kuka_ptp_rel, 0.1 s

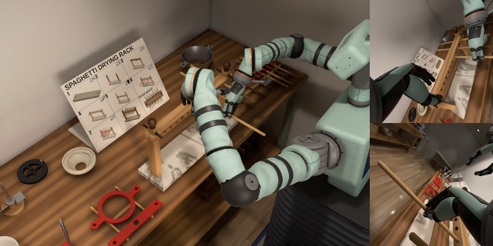R joints 91 24 -56 98 105 -75 24, 400 153 247, 1 11 -99, 4 99 11, 5, tips 12 33 105, 18 50 107, 4 51 107. L joints 79 104 -39 109 140 -89 31, 440 332 386, 0 0 -100, -87 50 0, 35, tips 12 -16 105, 18 -63 105, 4 -63 105. Torso joints 223. Base. Camera -125 1042 1250, 44 -54 -72, -77 -64 1

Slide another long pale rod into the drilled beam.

R: PTP_REL {A1 -0.03, A2 -0.47, A3 0.54, A4 -3.34, A5 1.31, A6 -0.39, A7 -3.20}
R: GRIP(0.0)
L: GRIP(34.4)
